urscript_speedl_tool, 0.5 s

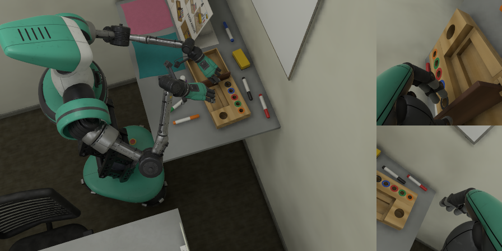R -20 1395 732, 0 100 0, 96 0 28, 96, tips 15 -12 123, 21 106 124, 4 106 125, -13 107 122, -28 104 102. L 64 1667 992, 44 89 14, -47 10 88, 27, tips 15 -26 124, 24 -68 126, 6 -67 125, -10 -40 66, -21 -39 60. Base. Camera 1761, -4 92 40, 100 4 0

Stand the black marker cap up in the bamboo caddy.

speedl(in_tool([0.000, 0.000, 0.000, 0.00, 0.00, 0.00]), a=5) # right
rq_move(0) # right
set_thumb([0.000, 0.000, 0.000]) # right
set_index([0.000, 0.000, 0.000]) # right
set_middle([0.000, 0.000, 0.000]) # right
set_ring([0.000, 0.000, 0.000]) # right
set_little([0.000, 0.000, 0.000]) # right
speedl(in_tool([0.018, 0.025, -0.127, 0.00, 0.01, -0.07]), a=5) # left
rq_move(185) # left
set_thumb([0.000, 0.000, 0.000]) # left
set_index([0.000, 0.000, 0.000]) # left
set_middle([0.000, 0.000, 0.000]) # left
set_ring([0.000, 0.000, 0.000]) # left
set_little([0.000, 0.000, 0.000]) # left
set_base([0.000, 0.000, 0.000])
